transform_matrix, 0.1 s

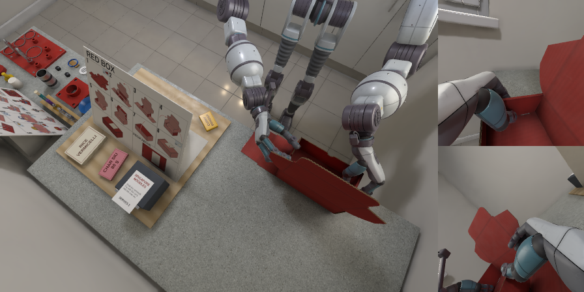R 684 73 933, 29 95 -6, 94 -27 21, 45, tips 26 29 153, 30 92 154, 8 96 155. L 720 301 878, 60 -12 -79, -19 -98 1, 3, tips 21 -44 152, 27 -67 154, 5 -68 152. Base. Camera 1010 -28 1620, -33 -17 -93, -41 91 -2
right matrix: -0.180 0.940 0.290 0.684 0.120 -0.272 0.955 0.073 0.976 0.207 -0.064 0.933; gripper: 0.045; thumb: 0.026 0.029 0.153; index: 0.030 0.092 0.154; middle: 0.008 0.096 0.155
left matrix: 0.779 -0.189 0.598 0.720 -0.144 -0.982 -0.123 0.301 0.611 0.009 -0.792 0.878; gripper: 0.003; thumb: 0.021 -0.044 0.152; index: 0.027 -0.067 0.154; middle: 0.005 -0.068 0.152
base: 0.000 0.000 0.000

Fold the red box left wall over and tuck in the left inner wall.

right matrix: -0.167 0.943 0.287 0.684 0.125 -0.268 0.955 0.074 0.978 0.196 -0.073 0.926; gripper: 0.046; thumb: 0.021 0.025 0.153; middle: 0.006 0.092 0.154
left matrix: 0.787 -0.189 0.587 0.720 -0.143 -0.982 -0.124 0.301 0.600 0.013 -0.800 0.858; gripper: 0.000; thumb: 0.025 -0.076 0.138; index: 0.029 -0.044 0.143; middle: 0.006 -0.060 0.148
